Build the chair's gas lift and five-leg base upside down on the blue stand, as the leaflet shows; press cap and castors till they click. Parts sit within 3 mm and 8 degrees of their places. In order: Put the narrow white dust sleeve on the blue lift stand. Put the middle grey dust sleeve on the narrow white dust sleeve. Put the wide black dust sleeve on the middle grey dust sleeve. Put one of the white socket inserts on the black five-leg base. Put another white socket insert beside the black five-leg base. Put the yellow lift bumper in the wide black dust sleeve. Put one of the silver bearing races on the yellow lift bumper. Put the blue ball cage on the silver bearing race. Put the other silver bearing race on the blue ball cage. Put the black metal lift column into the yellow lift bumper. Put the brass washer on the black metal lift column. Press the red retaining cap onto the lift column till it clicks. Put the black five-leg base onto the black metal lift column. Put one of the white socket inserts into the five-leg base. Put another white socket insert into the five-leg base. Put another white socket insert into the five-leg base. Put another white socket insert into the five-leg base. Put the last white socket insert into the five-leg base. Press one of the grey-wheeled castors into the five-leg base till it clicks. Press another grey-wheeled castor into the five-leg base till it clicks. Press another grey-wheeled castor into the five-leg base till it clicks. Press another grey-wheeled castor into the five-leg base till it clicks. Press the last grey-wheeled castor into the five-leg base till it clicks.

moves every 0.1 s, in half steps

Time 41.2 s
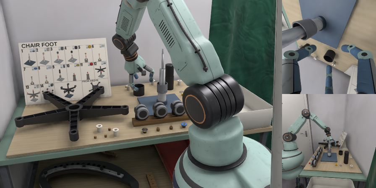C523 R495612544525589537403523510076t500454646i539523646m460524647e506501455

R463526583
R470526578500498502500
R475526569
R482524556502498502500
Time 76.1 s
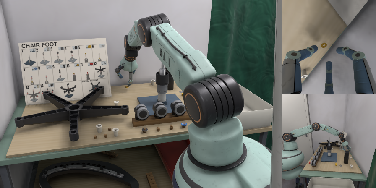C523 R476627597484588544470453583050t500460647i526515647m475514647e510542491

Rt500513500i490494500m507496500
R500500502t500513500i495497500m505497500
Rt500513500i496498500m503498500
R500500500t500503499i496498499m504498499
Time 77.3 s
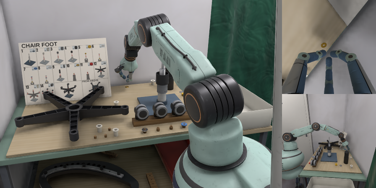C523 R476627597484588544470453583015t500482646i512507645m488507645e510542491

R499508504t500500501
R496518509
R496526513
R495528515
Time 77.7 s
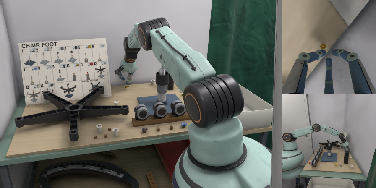C523 R476630599484588544470453583020t500482647i516509646m485508646e510547493

R496528513
R496524511
R496518509
R499514506
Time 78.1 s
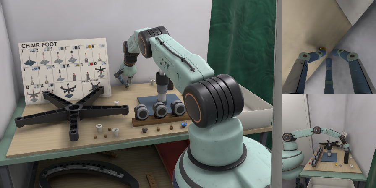C523 R475636602484588544470453583020t500482647i516509646m485508646e510554495

R499508504
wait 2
Rt500497501
Rt500496502
hold
Rt500495502
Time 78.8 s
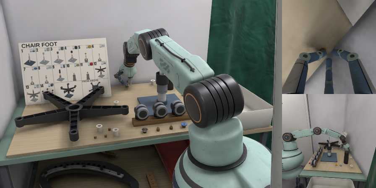C523 R475636602484588544470453583018t500484646i516509646m485508646e510556495

R501504496t500495502
R502504490
R503504484t500494502
R506504479
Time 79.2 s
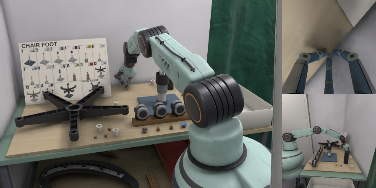C523 R475636600484588545470453583018t500484646i516509646m485508646e510552494

R507504473t500493503
R506504469t500493503
R506504467
R508504467t500493503
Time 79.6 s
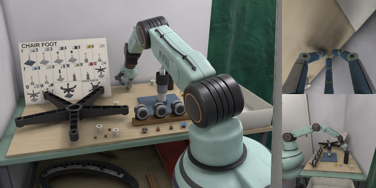C523 R476636594484588545470452583019t500483646i516509646m485508646e509543491

R508504467t500493503
R506502467t500495501
R506504467t500496501
R508504467
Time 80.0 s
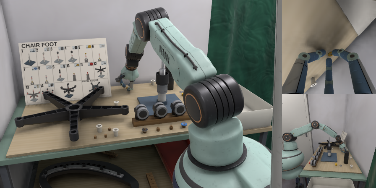C523 R478636587484588545470452583020t500482646i516509646m485508646e508536487

R508502467
R508502467
R508502469
R510502469
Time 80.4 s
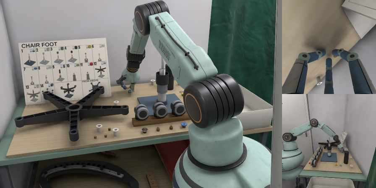C523 R480636581484588545470452583020t500482646i516509646m485508646e508530484

R513504472
R514502476
R516504479t500495502
R515502482
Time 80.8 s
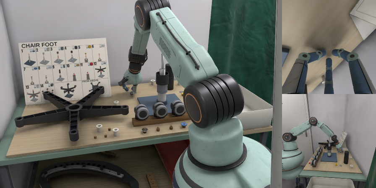C523 R483636575484588545470452583019t500483646i516509646m485508646e508526482

R513502484
R510502488
R507502493
hold
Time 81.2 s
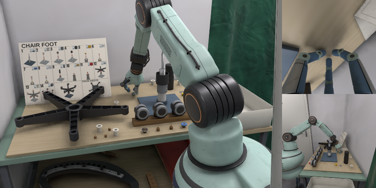C523 R485636573484588544470453583019t500482646i516509646m485508646e509524480

hold
R502484500
R502466500
R500456500t500500501
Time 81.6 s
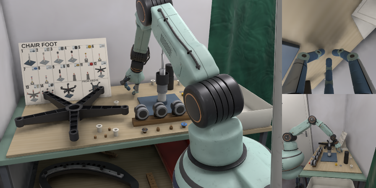C523 R485633573484588544470453583022t500478648i516509646m485508646e510521479

R500458500t500503499
R500476502t500504498
R500492502
hold
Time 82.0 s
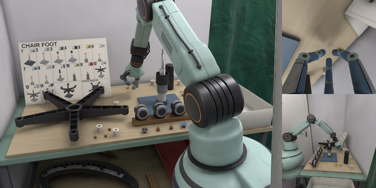C523 R485627573484588544470453583020t500482646i516509646m485508646e510519477

hold
R495496517
R487494538
R480492555
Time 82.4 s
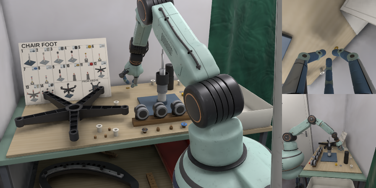C523 R483626578484588544470453583020t500482646i516509646m485508646e510521479

R479492561500498500500
R479494561
R482498556500500500500
R485508540
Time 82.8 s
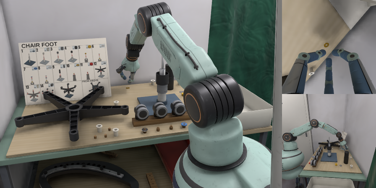C523 R479625591484589543469454583020t500482646i516509646m485508646e510532486

R489514526
R496510513
R499502504
hold
R500500500
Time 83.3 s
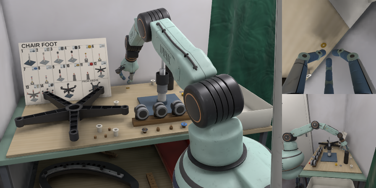C523 R478627593484588544469453583020t500482646i516509646m485508646e510537489

R500502502
R499512504
R497522508
R496528513
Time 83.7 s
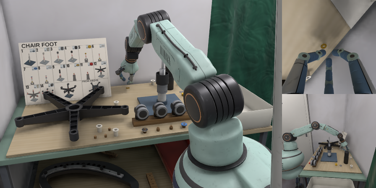C523 R477630594484588544469453583020t500482646i516509646m485508646e510540490

R495530515
R496528511
R496522509
R496516509
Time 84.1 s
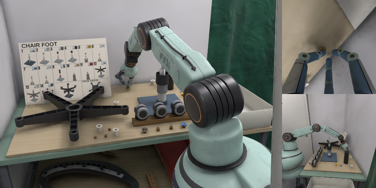C523 R476635597484589544469453583020t500482646i516509646m485508646e510547492

R499512508
R499508504t500499501
hold
Rt500496502
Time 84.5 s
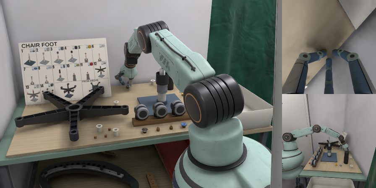C523 R476637598484588544469453583018t500485645i516509646m485508646e510549493

hold
Rt500495502
R500506500t500494503
hold
R501508496t500493503
R503510494t500493503
R504508491t500491503
R504506489t500490504
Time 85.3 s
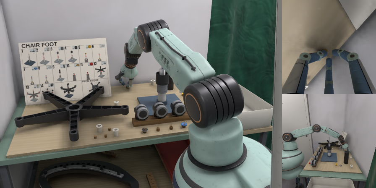C523 R476637597484588544469453583017t500486645i516509646m485508646e509547492

R504508487t500489504
R504508487
R505508485t500489504
R507508485t500488505
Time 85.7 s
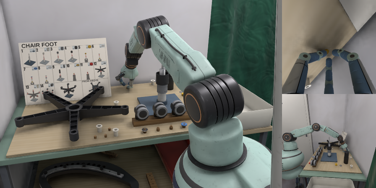C523 R477636594483588544469453583018t500485645i516509646m485508646e509543491

R507508483t500488505
R505508485t500491503
R505508485
R504508487t500490503
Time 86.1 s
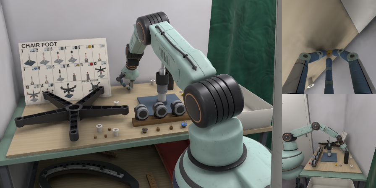C523 R478637591484588544469453583018t500484646i516509646m485508646e509540490

R504506489t500489504
R504506489t500488504
hold
Rt500488504
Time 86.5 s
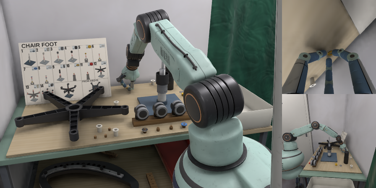C523 R479637590484588544469453583019t500484646i516509646m485508646e509538489

Rt500488504
Rt500487504
hold
R500492498498498498500
R500480498499494496500t500498503i496498500m504498500
R499482504501486492500t500505500
